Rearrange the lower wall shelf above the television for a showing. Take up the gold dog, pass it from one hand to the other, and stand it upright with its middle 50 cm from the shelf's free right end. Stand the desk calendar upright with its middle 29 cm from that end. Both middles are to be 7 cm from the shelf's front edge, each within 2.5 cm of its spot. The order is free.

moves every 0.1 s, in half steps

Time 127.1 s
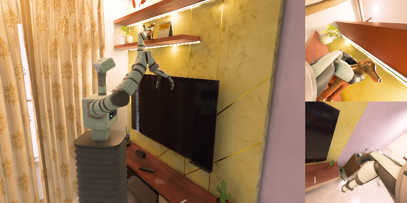C512 R516532524505598520596500473076t513495605i518584605m503584606e458540479 L494413723580458543554518418032t511481604i515438605m501435605e461508671

L497502498
L500504500
L502504501
L502504501
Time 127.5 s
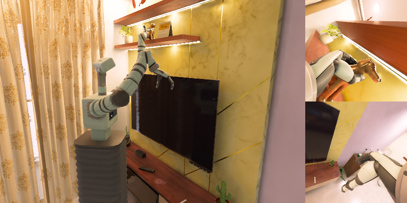C512 R516532524506598520596500473076t513495605i518584605m503584606e458540479 L495415723580458543554518418032t511481604i515438605m501435605e463510671

L498504499e508512512
L497504498e508514512
L494504498e509514507
L494504498
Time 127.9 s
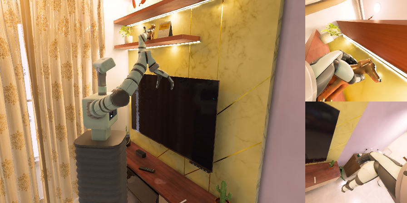C512 R516532525506598520596500473076t513495605i518584605m503584606e458540479 L495417723580458543554518418032t512481604i515438605m501435605e465512674

L494506498t503465484i502527491
L495494496
L498492499t501465485i500526492m501511497
Li498524493
